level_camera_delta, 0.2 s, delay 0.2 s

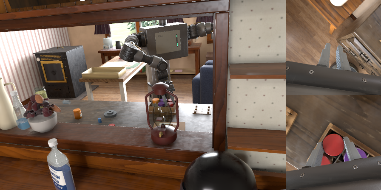R 117 684 1522, 18 91 -36, -89 -1 -46, 49. L 622 582 1675, 12 90 -42, -96 0 -27, 16. Camera 753, -4 37 93, 100 10 0

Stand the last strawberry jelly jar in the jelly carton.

R500500500500500500515 L500500499500500500500
